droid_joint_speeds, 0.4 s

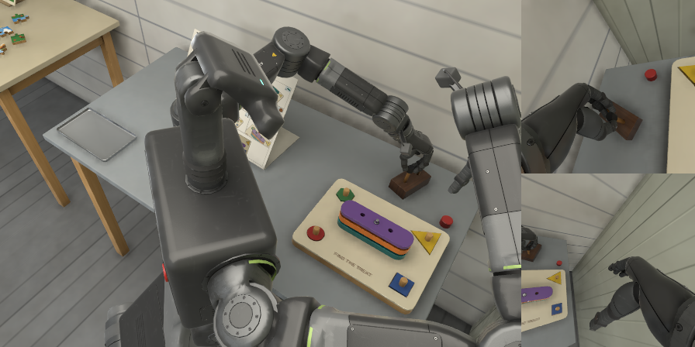R joints 115 34 -73 103 -99 101 -114, 455 -112 459, 0 0 -100, 100 0 0, 96, tips 15 -12 123, 21 106 124, 4 106 125, -13 107 122, -28 104 102. L joints 92 40 -111 83 65 -40 47, 602 203 103, 0 0 -100, -98 22 0, 12, tips 16 -33 124, 24 -60 125, 6 -59 125, -10 -40 60, -21 -39 54. Torso joints 327. Base. Camera -47 -445 1010, 19 62 -76, 96 -28 1

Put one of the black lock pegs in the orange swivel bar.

[0.00, 0.00, 0.00, 0.00, 0.00, 0.00, 0.00, 0.00, 0.000, 0.000, 0.000, 0.000, 0.000, 0.000, 0.000, 0.000, 0.000, 0.000, 0.000, 0.000, 0.000, 0.000, 0.000, 0.13, 0.05, 0.06, 0.08, 0.12, -0.14, -0.09, 1.00, 0.000, 0.000, 0.000, 0.000, 0.000, 0.000, 0.000, -0.003, 0.000, -0.001, -0.003, -0.005, -0.001, -0.001, -0.005, 0.000, 0.000, 0.000, 0.000]
